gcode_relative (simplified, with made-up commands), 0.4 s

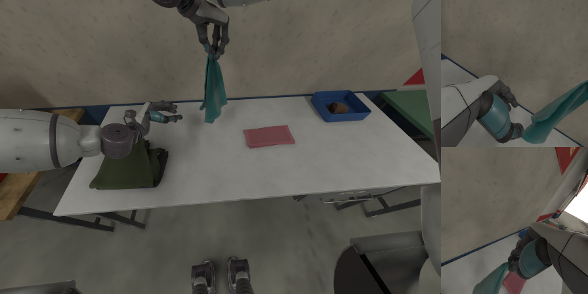R 742 -44 1253, 18 -7 -98, 45 -88 15, 0, tips 21 47 153, 30 62 155, 9 61 154. L 654 136 1063, 39 -83 -41, -90 -43 0, 41, tips 21 -27 153, 30 -89 155, 6 -89 154. Base. Head -6 54. Camera 156 -7 1486, 58 -6 -81, -10 -100 0

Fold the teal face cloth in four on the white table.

T2 G91 G1 X-1.3 Y-10.8 Z0.0 A-0.1 B-2.6 C2.6 S34.9
T2 M100 (thumb) 0.5 -6.2 -0.6
T2 M100 (index) 0.2 4.8 -0.6
T2 M100 (middle) 0.5 2.7 -0.8
